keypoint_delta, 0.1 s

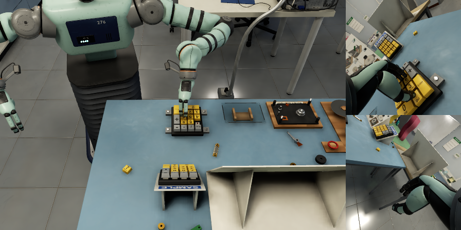R -485 645 579, 3 100 -3, 52 -4 -85, 32, tips 13 17 105, 18 62 105, 3 62 106. L 35 728 719, 0 100 -4, 6 4 100, 37, tips 12 -13 104, 18 -61 105, 3 -62 106. Base. Camera 1575, 0 72 69, 100 0 0

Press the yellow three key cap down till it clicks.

R500500500t500500500i500501500m500500500 L502496492499502485500498494t500496500i500500500m500500500 B500500500
